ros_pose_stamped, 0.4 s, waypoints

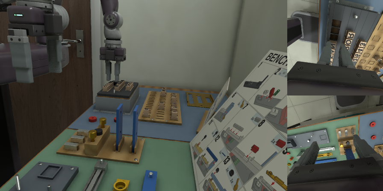R 280 -225 199, 0 0 -100, -1 100 0, 94. L 315 182 101, 0 -1 -100, 100 0 0, 24. Base. Camera 551 -617 292, -12 95 -30, 99 15 5
right_pose: {position: {x: 0.2800, y: -0.2254, z: 0.1995}, orientation: {x: 0.004, y: -1.000, z: 0.000, w: 0.001}}
right_gripper: {position: 0.0940}
left_pose: {position: {x: 0.3147, y: 0.1819, z: 0.1008}, orientation: {x: 0.705, y: 0.709, z: -0.003, w: 0.002}}
left_gripper: {position: 0.0239}
base: {forward: 0.0000, left: 0.0000, turn_left: 0.000}

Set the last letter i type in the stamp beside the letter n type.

right_pose: {position: {x: 0.2807, y: -0.2259, z: 0.1991}, orientation: {x: 0.004, y: -1.000, z: 0.000, w: 0.002}}
left_pose: {position: {x: 0.4424, y: 0.1123, z: 0.1008}, orientation: {x: 0.705, y: 0.709, z: 0.001, w: -0.001}}
base: {forward: -0.0002, left: -0.0001, turn_left: 0.000}
